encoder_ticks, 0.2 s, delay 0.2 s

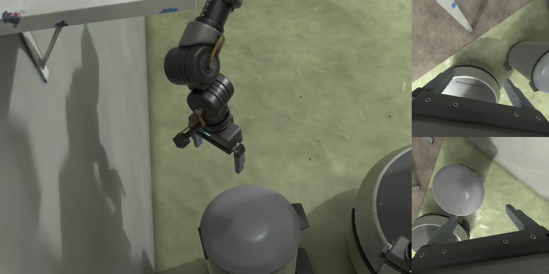R joints 26 59 -48 84 -68 -26 99, 389 -497 565, 0 0 -100, 0 -100 0, 110. L joints 11 -8 -37 76 -26 -89 64, 386 -22 517, 0 0 -100, 0 -100 0, 110. Torso joints 634. Camera 875 -9 1586, -40 -43 -81, -63 77 -9
2341,2717,1499,3007,1269,1755,3171,110,2177,1954,1632,2907,1749,1030,2773,110,634

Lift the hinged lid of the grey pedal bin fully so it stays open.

2343,2723,1503,3018,1259,1755,3180,110,2173,1951,1641,2921,1737,1016,2776,110,617
